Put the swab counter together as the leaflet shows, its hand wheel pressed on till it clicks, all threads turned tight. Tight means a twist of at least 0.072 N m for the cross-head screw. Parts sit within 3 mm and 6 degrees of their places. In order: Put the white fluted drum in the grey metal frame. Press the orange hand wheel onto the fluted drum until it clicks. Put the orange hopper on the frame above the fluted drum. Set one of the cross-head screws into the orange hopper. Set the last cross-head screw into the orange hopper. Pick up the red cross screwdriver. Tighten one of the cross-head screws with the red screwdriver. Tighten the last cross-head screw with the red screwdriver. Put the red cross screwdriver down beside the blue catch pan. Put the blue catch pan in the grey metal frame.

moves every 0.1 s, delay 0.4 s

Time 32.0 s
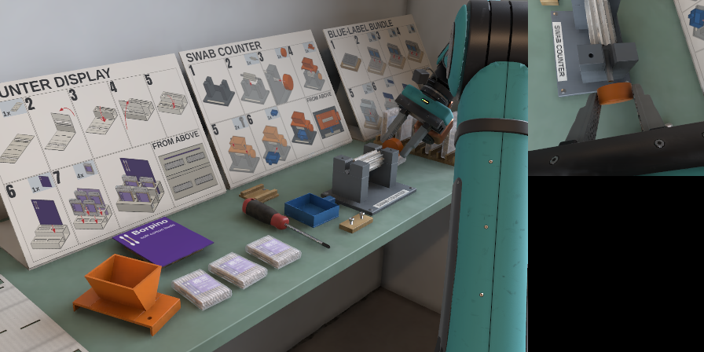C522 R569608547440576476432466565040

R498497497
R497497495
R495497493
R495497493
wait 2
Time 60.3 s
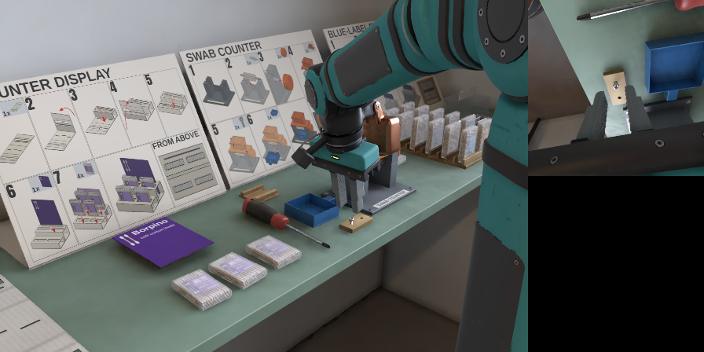C522 R539613488517597517427500568024

R504519503
R504517502
R502511501
hold
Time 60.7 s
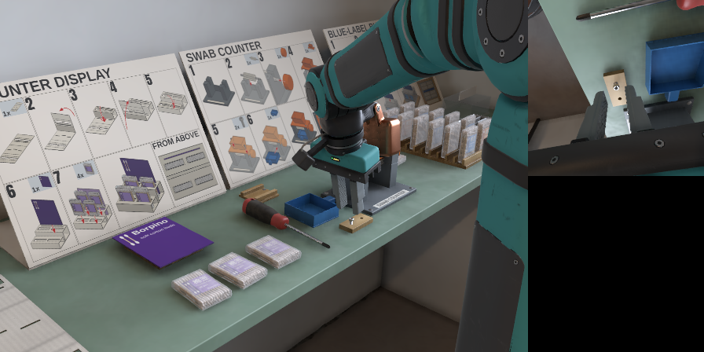C522 R540614489516597518427500568024

hold
hold
R500499499500500500476
hold
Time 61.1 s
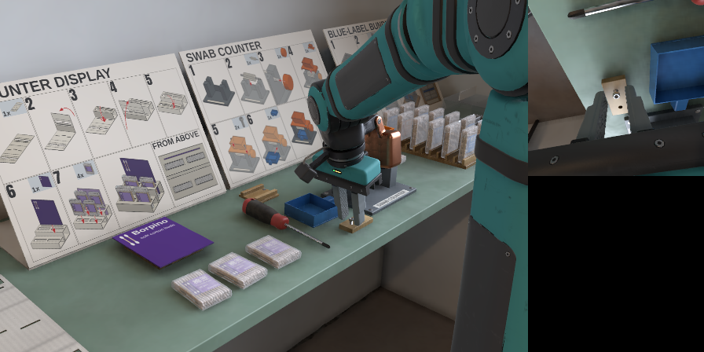C522 R541620490516597517427500568024

hold
hold
hold
hold
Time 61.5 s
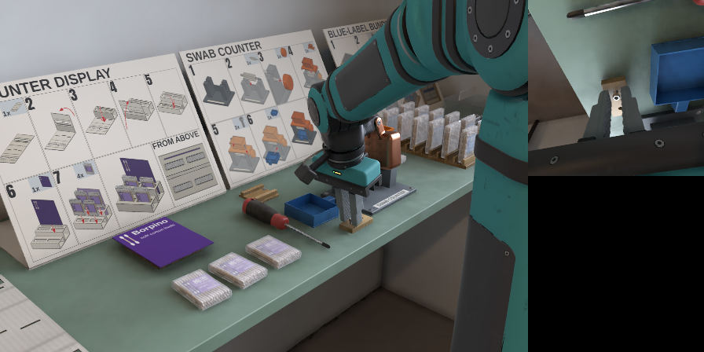C522 R541620490517597517427500568008

R500492499
R500484500
R500472501
R499463505
R497455521
R495451538500501500500
R494453554
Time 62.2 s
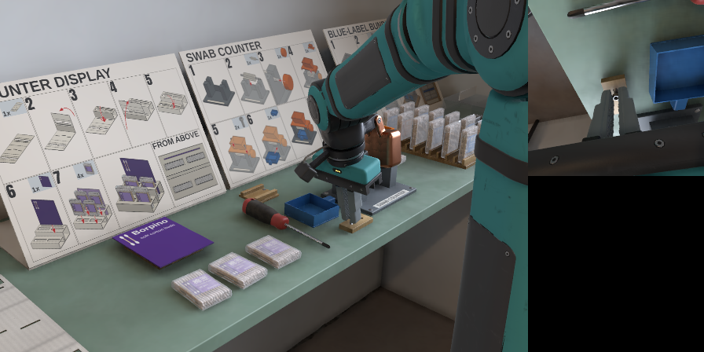C522 R541618490516597517427500568008

R493457563
R495465564
R498475560
R502492545
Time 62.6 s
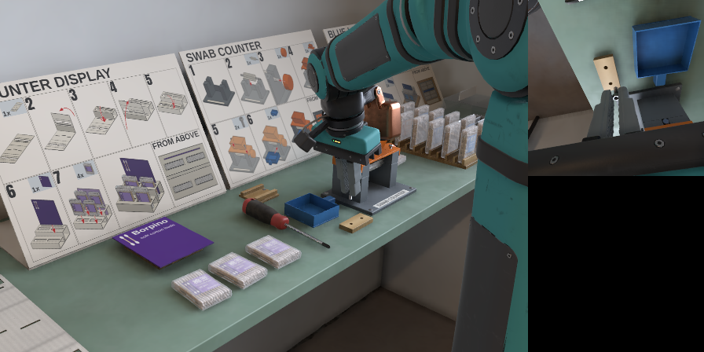C522 R540605495516597518427500568008

R506506529
R506510513
R504507505
hold
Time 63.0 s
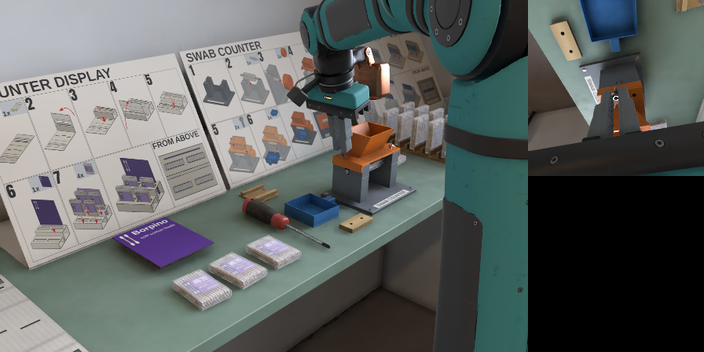C522 R538594513517597517427500569008

hold
hold
hold
R500501499
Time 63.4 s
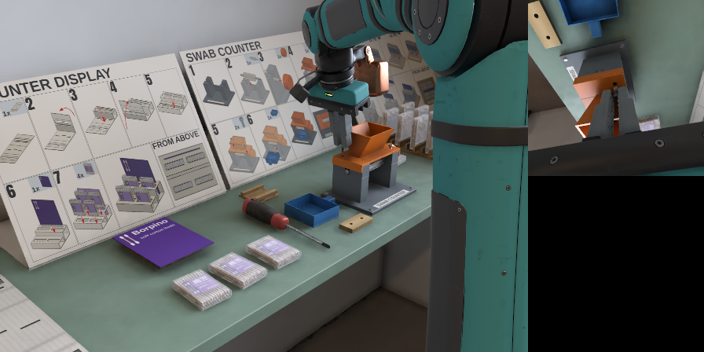C522 R540596523517597517427500569008

R500503499
R500505499
R500506499
R500506499
R500506499
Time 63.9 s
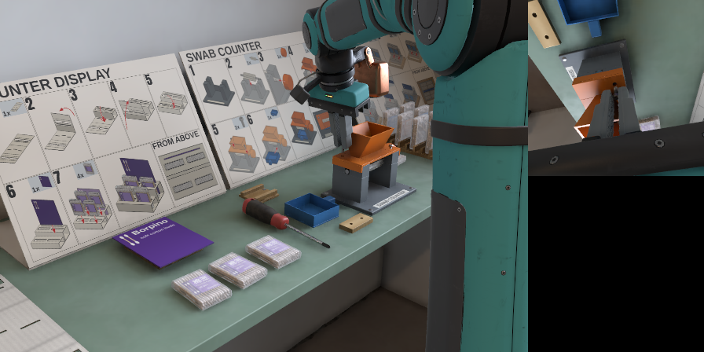C522 R540596523517597517427500569008

hold
hold
hold
R500501498
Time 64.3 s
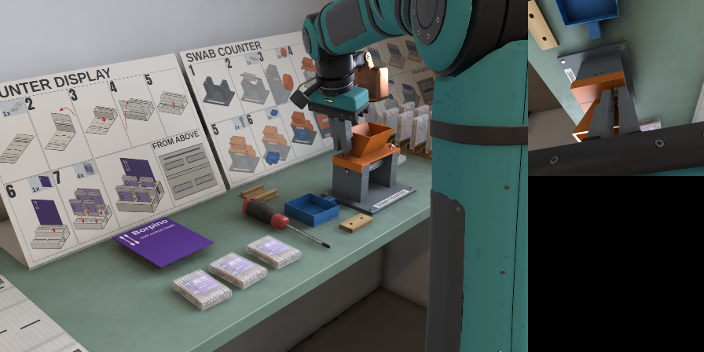C522 R540599523517597517427500569008

R500500498
hold
hold
R500500499
hold
R499500499
R499500498
hold
R500501498
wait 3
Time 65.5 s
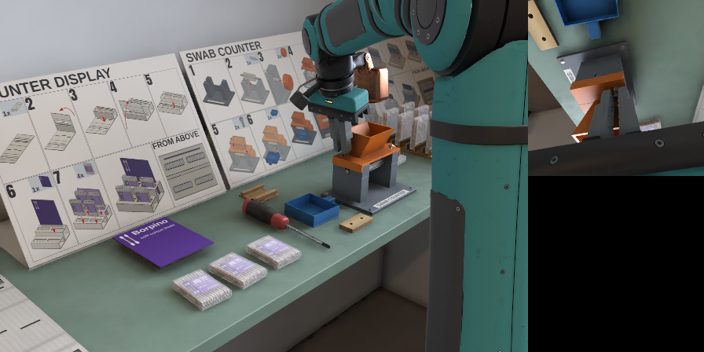C522 R540599523517597517427500569008

hold
R500499499
hold
hold
hold
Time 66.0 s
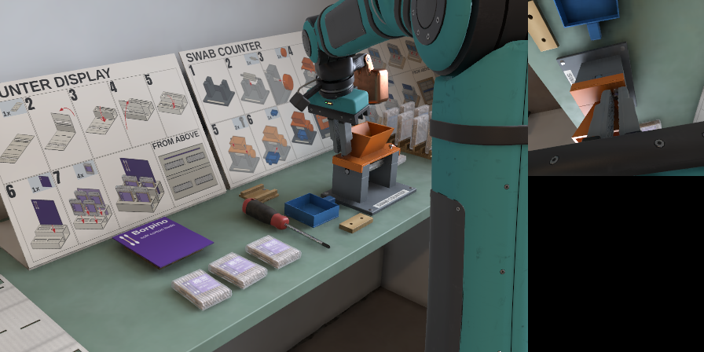C522 R540600523517597517427500569008

R500502499
R500504499
R500504499
R500502499500501500512
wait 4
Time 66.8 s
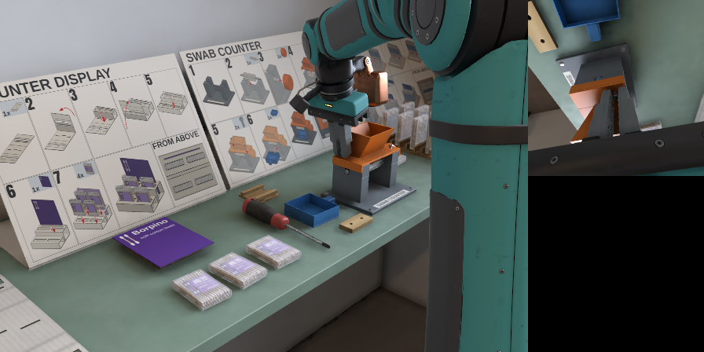C522 R540601523517597517427500569008

hold
R498493497
R496486495
R492475491500501500500
R487470488500505499534
R476479484498520499500
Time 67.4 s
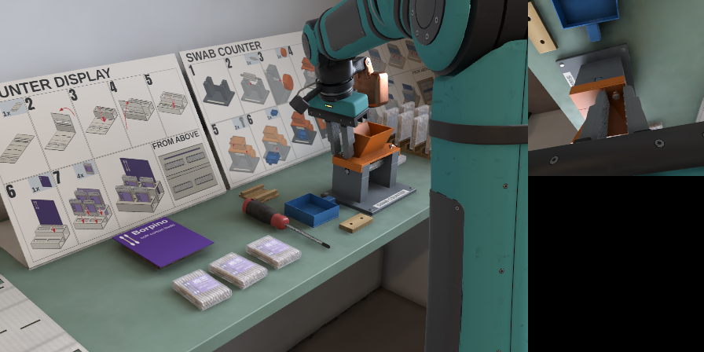C522 R540601523517597517428500569020

R463494480496536498500
R454508478494549497500
R450516477493555496500
R449518476494557493500
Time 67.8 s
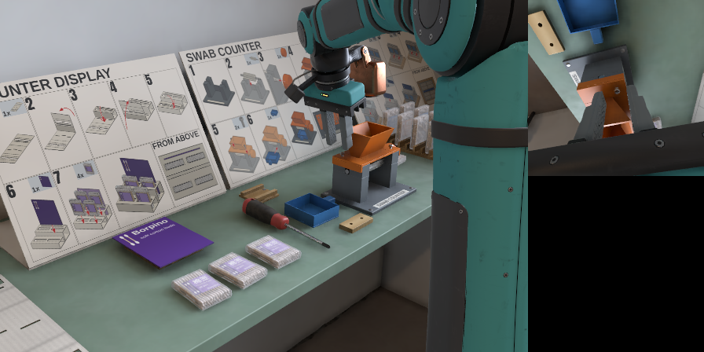C522 R537594521518597516430501572039

R448519476496557490500
R448518476497557486500
R448518477498556482500
R451520477498553481500
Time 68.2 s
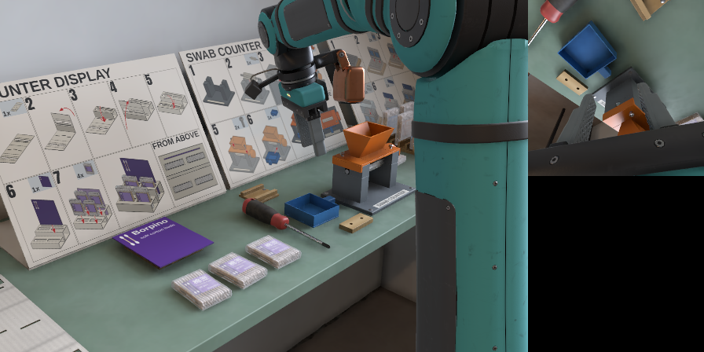C522 R523596514525597499475507597054

R456522478499547481500
R471524481499534486500
R487524485
R497518491499508497500
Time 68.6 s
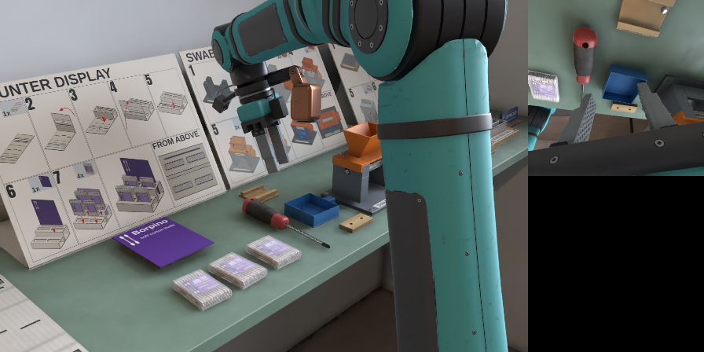C522 R506602507532592479539508592054

hold
hold
hold
hold
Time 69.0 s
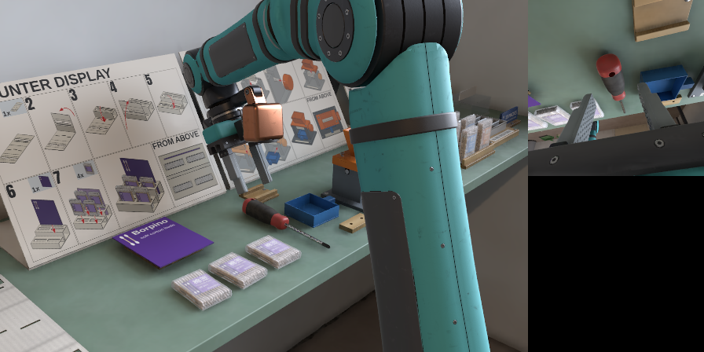C522 R497610501536587466569500572054

hold
R503510496
R505521493
R507528491500499500500
R507526491
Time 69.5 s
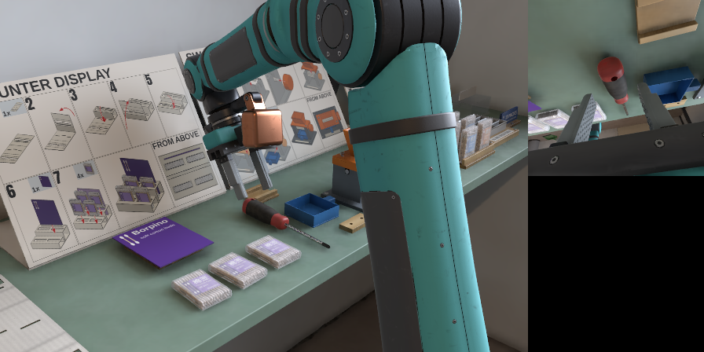C522 R498612501536587465570500571054

R505517494
R503508496
hold
hold
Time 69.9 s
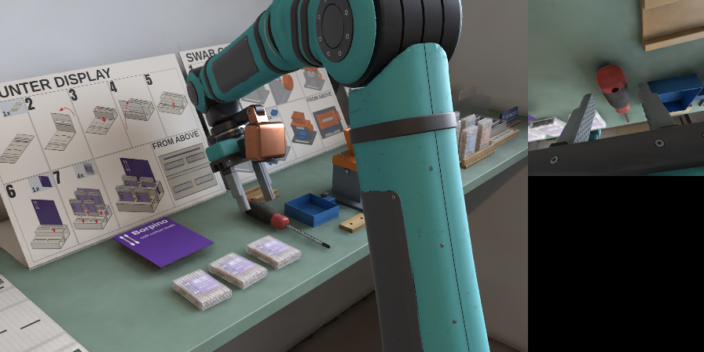C522 R499618499536586465570500572054

hold
R500499499500500500460
R500499499500500500460
R500499499500500500460
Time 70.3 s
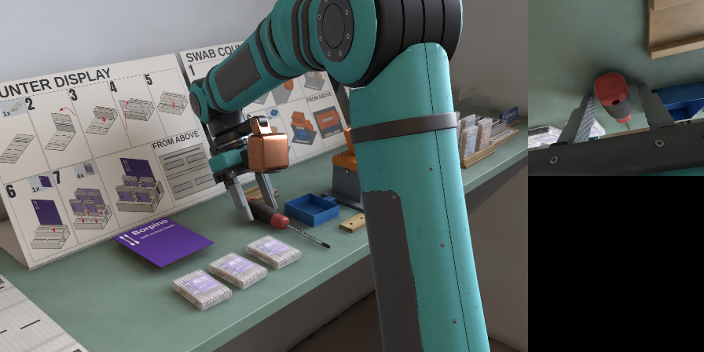C522 R500622498536586465570500572054

R500499499501500500467
hold
hold
R500499499500500500500
hold
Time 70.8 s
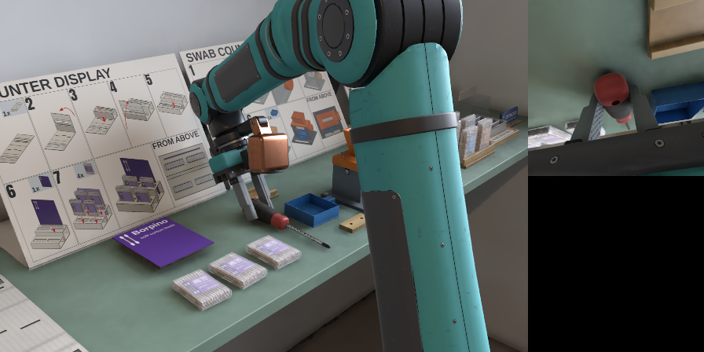C522 R500622498536586465570500572033

hold
R500492499
R500484499
R500471499
R501460499501501501500
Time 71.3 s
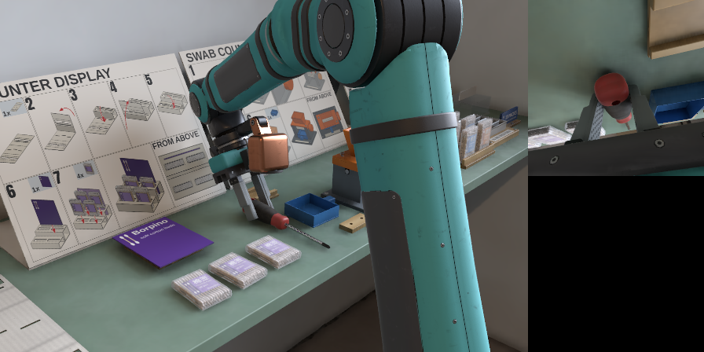C522 R500622498536586465570500572033

R504446503504502505500
R509435506509503510500
R515428510514505516500
R519425513518506520500
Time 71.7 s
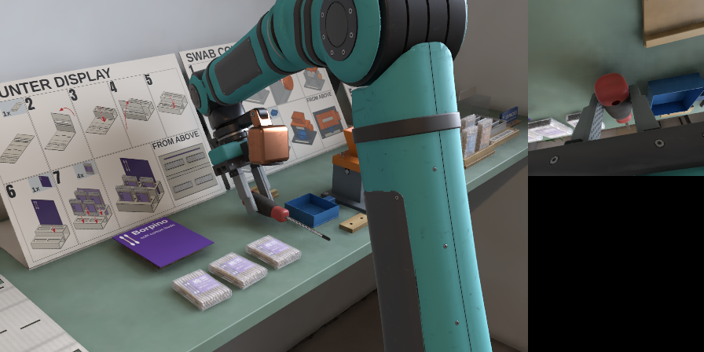C522 R500617498536587465570500572033

R521424515520507522500
R521424516521507523500
R521423516521507523500
R522423517522507523500
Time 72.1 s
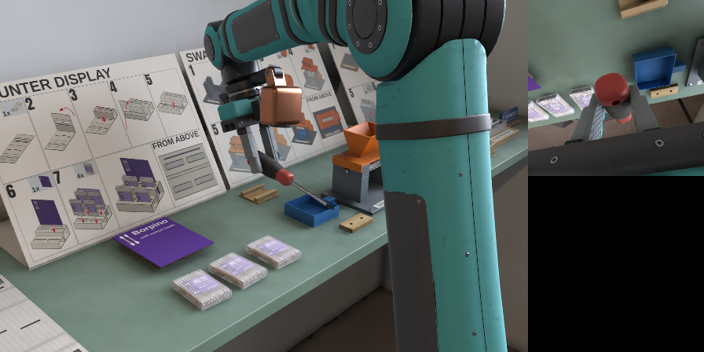C522 R503597500524593473572501569033

R527425520523508523500
R534430523525509522500
R546441528527511520500
R556455532528513517500
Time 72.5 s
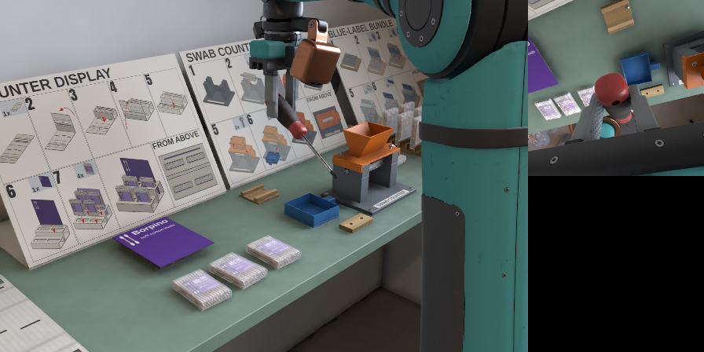C522 R510573506497600494577506564033

R565470536529515513500
R571482538529516510500
R575489539528517508500
R576492538528518507500
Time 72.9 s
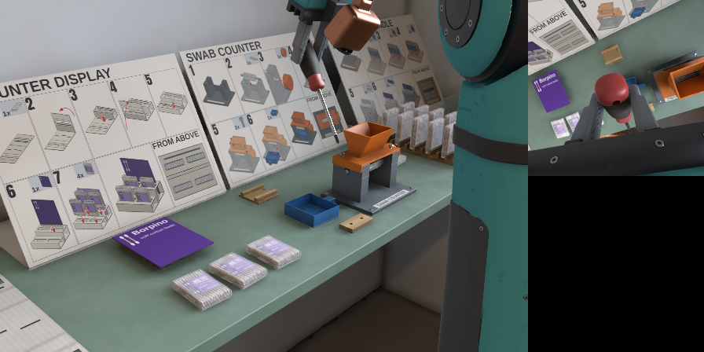C522 R521551514473594523581509558033

R575495537527518506500
R570501533526517506500
R552516522520513504500
R531530509513509503500
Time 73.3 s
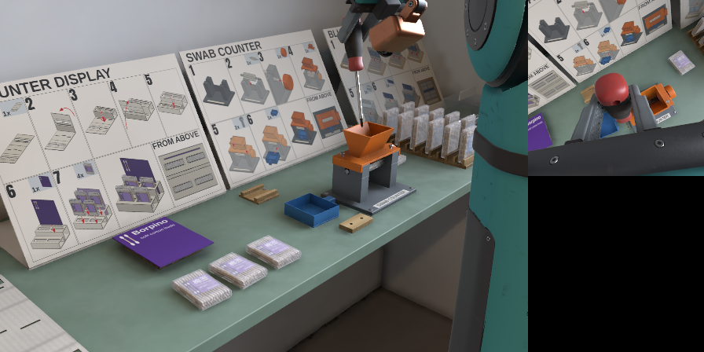C522 R543545527469578555589504546033

R512537499
R501535494
R498524494501501500500
hold
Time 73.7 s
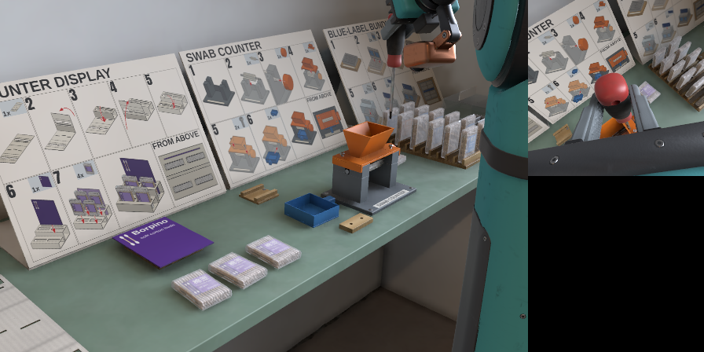C522 R564546538475558578595500531033

hold
hold
hold
hold
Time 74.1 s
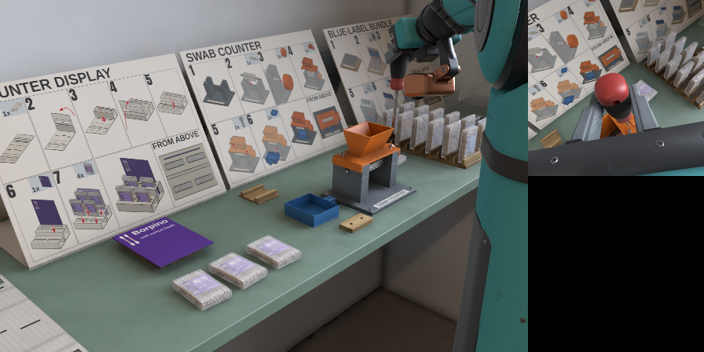C522 R565557537477555581596500528033

hold
R499500497
R498502495
R498504495
R499505496
hold
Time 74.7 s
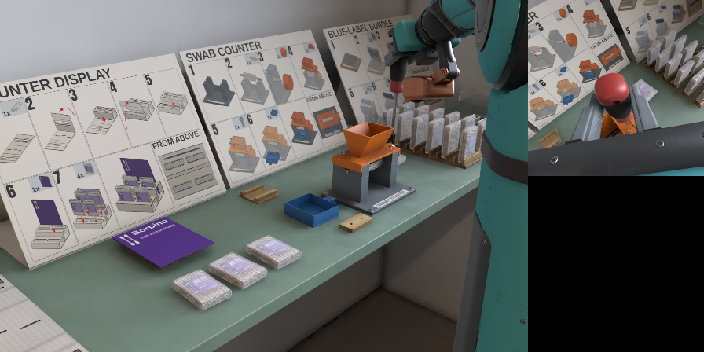C522 R565557537477555581596500528033

hold
hold
hold
R499502499492500498508
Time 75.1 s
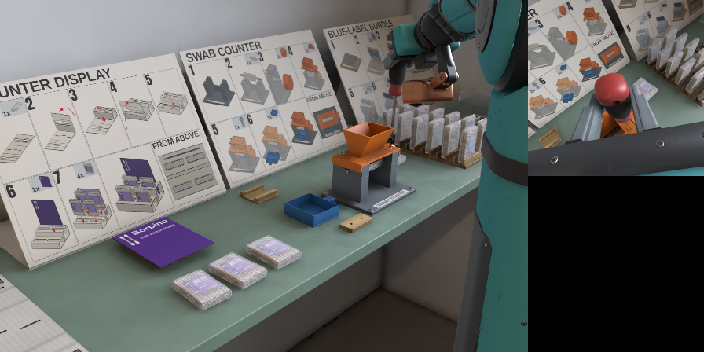C522 R565559536477554581596500528033

R499503499484500496500
R500503498477500494500
R501503498475500493500
R502503498475500493500
R502502498475501492500
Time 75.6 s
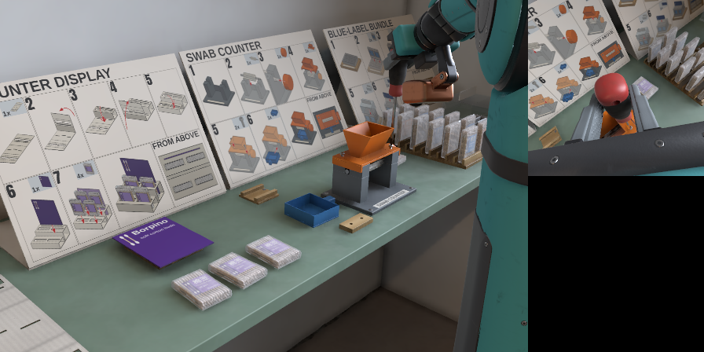C522 R564559536477557579596500528033

R501502497475501493500
R501501497475500493508
R501501497475500493500
R501501497475500493500
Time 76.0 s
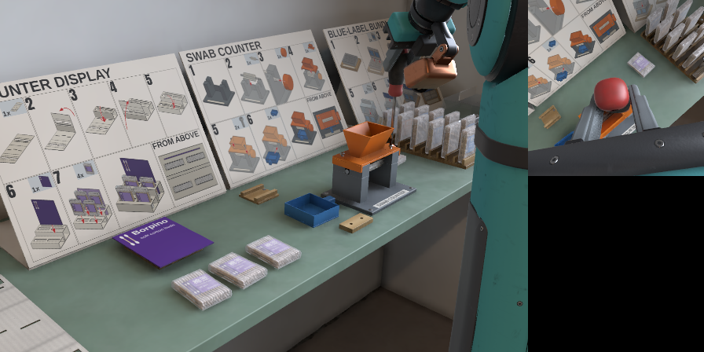C522 R565560535482578560596500528032

R500500498475500493500
R500499497475500493500
R500499497476500493500
R500499497479500494500
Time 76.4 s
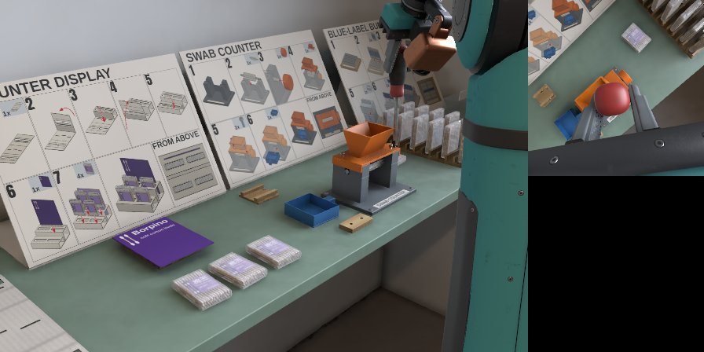C522 R565561535489592536596500528032

R500498498485500496500
hold
hold
hold
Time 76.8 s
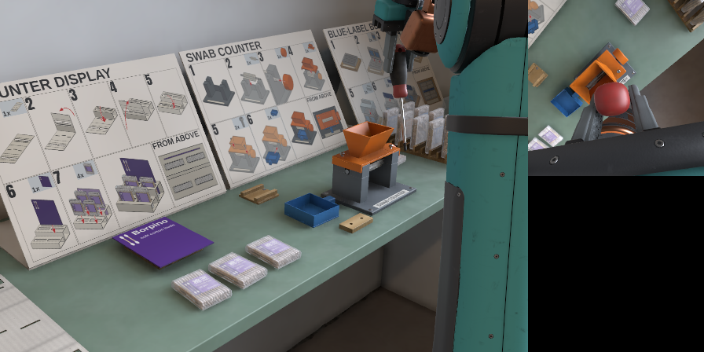C522 R565562534497599510596500528032

hold
hold
hold
R500499498500500500490
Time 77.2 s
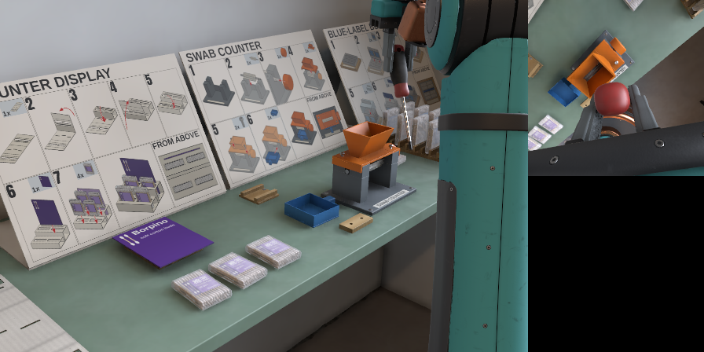C522 R565562534500600500596500528032

hold
hold
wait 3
R503494503507500502500
R507491506515500504500
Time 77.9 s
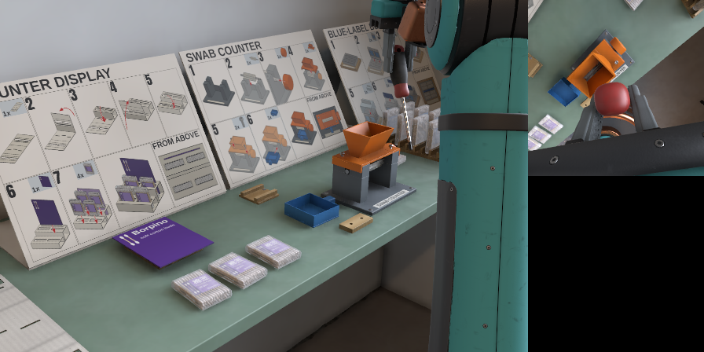C522 R565562534500600500596500528032

R510488508521500506500
R510487508524500506500
R504491504525500507500
R498495500525500507500
R492499494523500506500
R490501492519501505500
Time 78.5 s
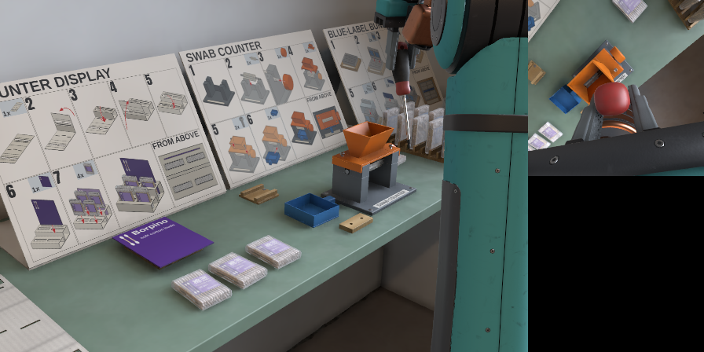C522 R567560536496599512596500528031

R492502493513501503500
hold
hold
hold
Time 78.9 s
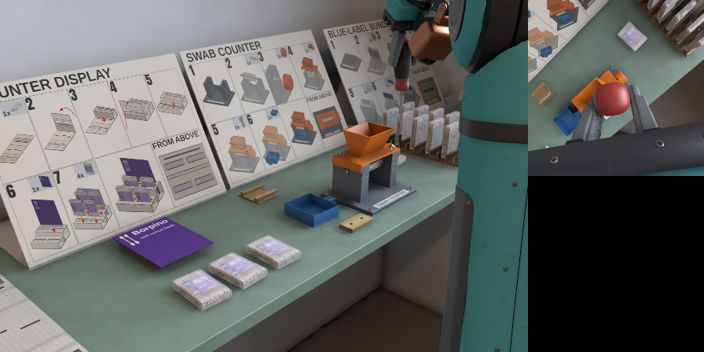C522 R567559537489592538596500528031

R500498498
hold
hold
R500500499
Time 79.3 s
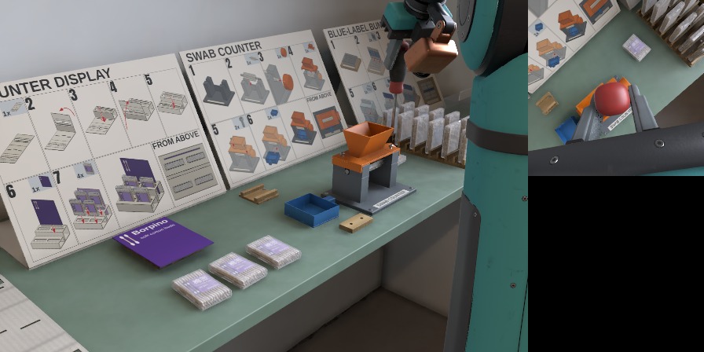C522 R565560536487587548596500527031

R500501500
R500503500
R500504500
hold
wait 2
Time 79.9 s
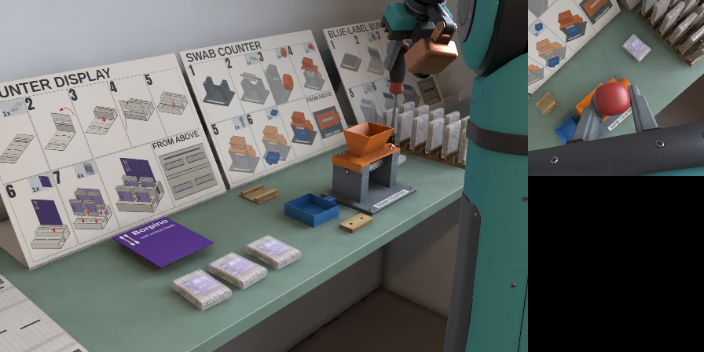C522 R565560536486587548596500527031

R500500499494499498508
R500501498487499496500
R500501497480500494500
R501501496477500493500
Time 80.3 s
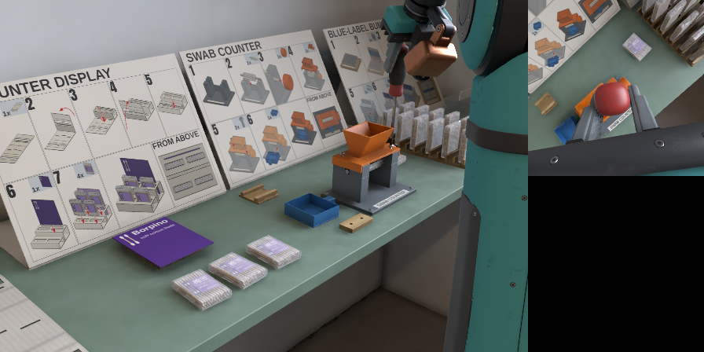C522 R565561536486587547596500527031

R500501496476500493500
R501501496476500492500
R500501496477500493500
R500501497479500494500
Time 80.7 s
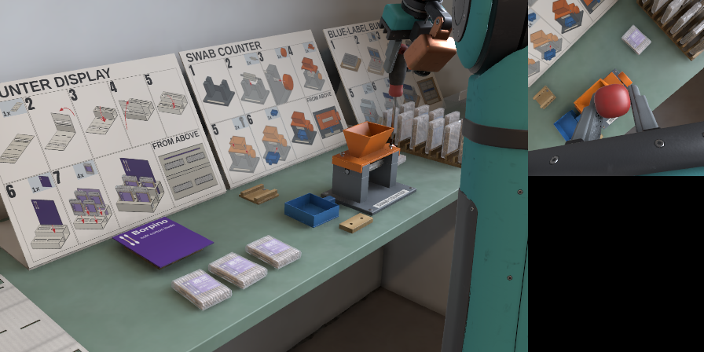C522 R565562536488591540596500528032

R500501497485500496500
hold
hold
hold
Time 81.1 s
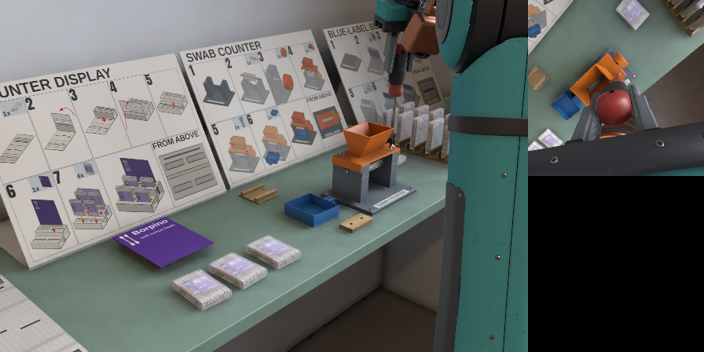C522 R565562535496599513596500528032

hold
R500501499499500499490
hold
hold
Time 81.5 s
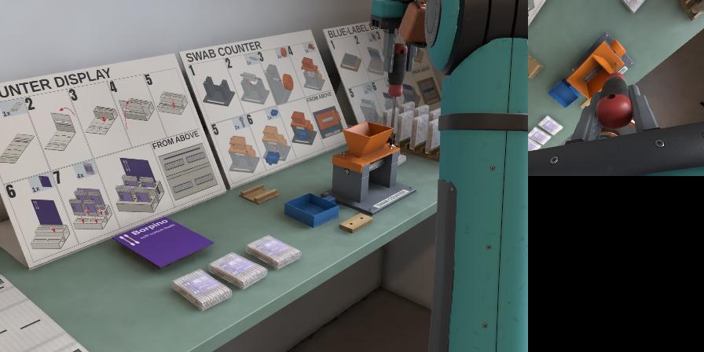C522 R566562535499600501596500528032

hold
hold
hold
R500498498
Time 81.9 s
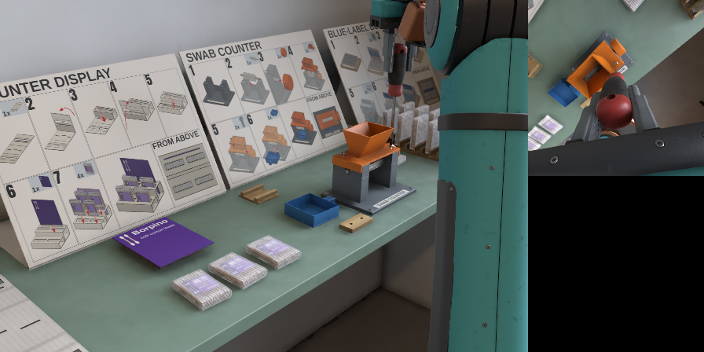C522 R565562535500600500596500528032

R499495498500496500500
R499495498500478500500
R499495498500456500500
R500497498500440500500
R500498498501433500500
R500498498501431500500
R500497498501429500500
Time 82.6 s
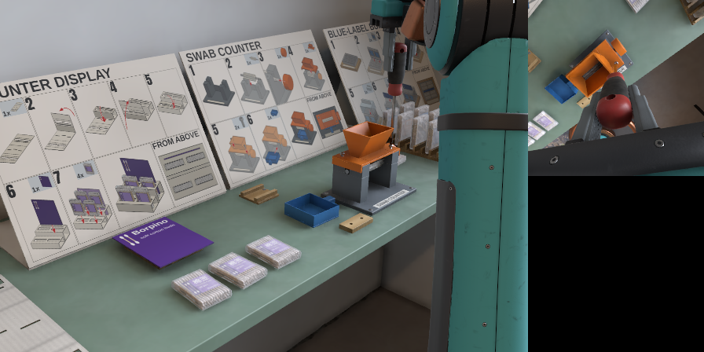C522 R565561535500600500592500539032

R500498498500429500500
R500498499500429500500
R500498499500429500500
R500498498501429500500
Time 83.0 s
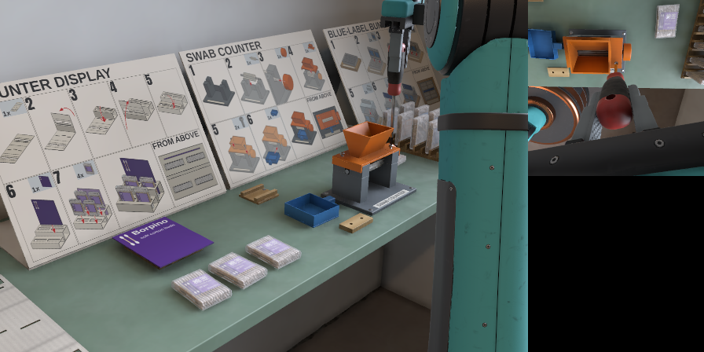C522 R565561535500600500541500591032

R500498498501429500500
R500498498501429500500
R500498498500429500500
R500498499500429500500
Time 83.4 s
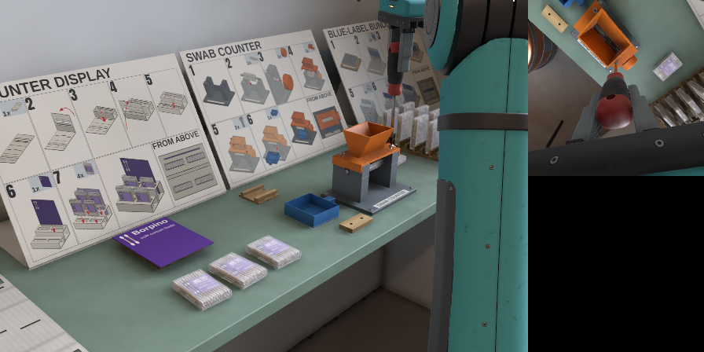C522 R565561535500600499463501593032

R500498499500429500500
R500498499500429500500
R500498499500429501500
R500498499500429501500
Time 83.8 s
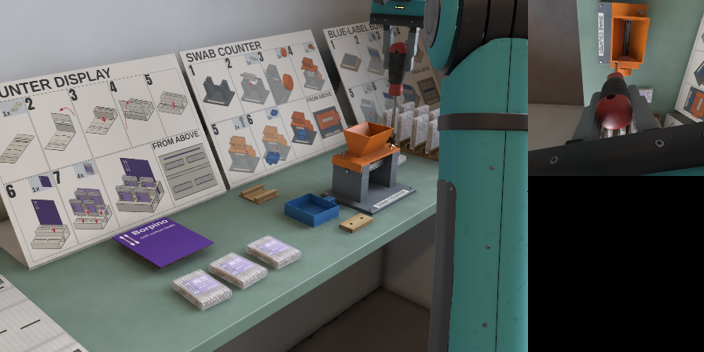C522 R565561535500600500407500538032

R501498499500429501500
R501498499500429500500
R500498498500429500500
R500498499500429500500
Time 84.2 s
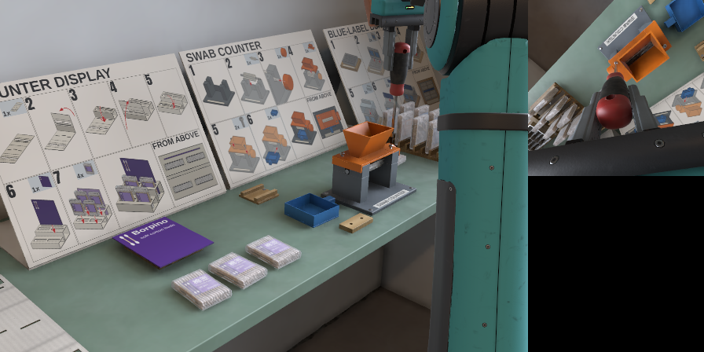C522 R565561535500600500408500460032

R499499499500429500500
R500499499500429500500
R500499499500430500500
R500500498500446500500
